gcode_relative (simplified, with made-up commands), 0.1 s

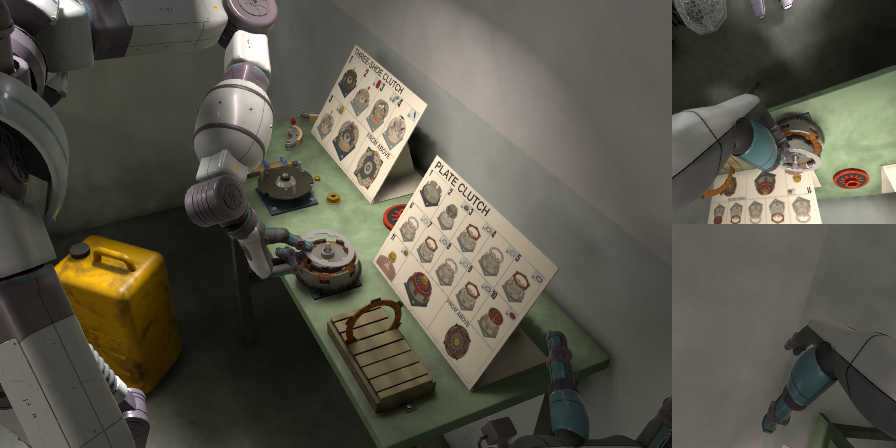R 700 -600 1232, 66 74 11, 74 -62 -24, 119, tips 21 -14 152, 30 130 154, 6 130 155. L 488 55 938, 92 24 -31, 24 29 93, 0, tips 20 -52 152, 25 -66 154, 9 -55 80. Camera 264 -1004 1827, 21 77 -61, 96 -26 0

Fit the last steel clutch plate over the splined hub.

T1 G91 G1 X0.0 Y0.1 Z0.0
T2 G91 G1 X-0.4 Y0.7 Z-2.0 A-1.6 B0.0 C0.0 S0.0
T2 M100 (thumb) 1.8 -0.8 -0.4
T2 M100 (middle) 0.0 -1.0 -0.9
